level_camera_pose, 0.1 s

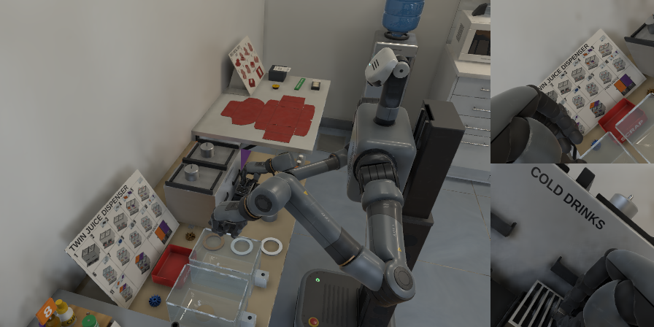R 12 1042 1280, -35 93 9, -89 -36 28, 1, tips 17 36 123, 24 54 125, 6 54 124, -14 43 56. L -41 738 694, -8 100 3, 91 9 -41, 17, tips 17 -30 123, 25 -64 124, 6 -63 125, -13 -40 66. Base. Camera 1115, 0 59 81, 100 -1 0
R503761570465593509411464528001t500500500i500500500m500500500r500500500 L490685424492600503591509459017t500500500i500500500m500500500r500500500 B500500500

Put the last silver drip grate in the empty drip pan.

R504760570463593507411462527000t503514495i499489496m500494497 Li500499500m500501500
